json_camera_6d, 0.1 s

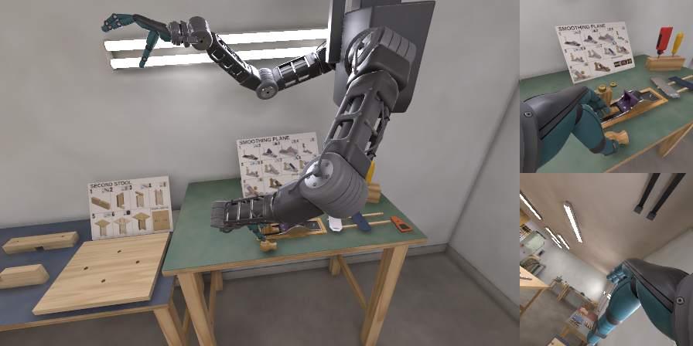R -392 -368 686, -74 67 5, -58 -61 -54, 96, tips 15 -12 123, 21 106 124, 4 106 125, -13 107 122. L 11 210 848, 53 75 41, 0 48 -88, 54, tips 15 -13 125, 23 -82 125, 6 -82 125, -10 -40 66. Base. Camera 680, -5 -88 -47
{"right": {"position": [-0.392, -0.368, 0.686], "rotation": [0.328, 0.433, -0.840, -0.582, -0.608, -0.541], "gripper": 0.096, "thumb": [0.015, -0.012, 0.123], "index": [0.021, 0.106, 0.124], "middle": [0.004, 0.106, 0.125], "ring": [-0.013, 0.107, 0.122]}, "left": {"position": [0.011, 0.210, 0.848], "rotation": [0.849, -0.464, -0.253, 0.000, 0.478, -0.878], "gripper": 0.054, "thumb": [0.015, -0.013, 0.125], "index": [0.023, -0.082, 0.125], "middle": [0.006, -0.082, 0.125], "ring": [-0.010, -0.040, 0.066]}, "base": [0.000, 0.000, 0.000]}

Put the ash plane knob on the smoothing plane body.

{"right": {"position": [-0.392, -0.368, 0.686], "rotation": [0.328, 0.433, -0.840, -0.582, -0.608, -0.541], "gripper": 0.096, "thumb": [0.015, -0.012, 0.123], "index": [0.021, 0.106, 0.124], "middle": [0.004, 0.106, 0.125], "ring": [-0.013, 0.107, 0.122]}, "left": {"position": [0.011, 0.235, 0.861], "rotation": [0.851, -0.465, -0.246, 0.004, 0.475, -0.880], "gripper": 0.047, "thumb": [0.015, -0.011, 0.125], "index": [0.024, -0.082, 0.125], "middle": [0.007, -0.082, 0.125], "ring": [-0.009, -0.040, 0.066]}, "base": [0.000, 0.000, 0.000]}
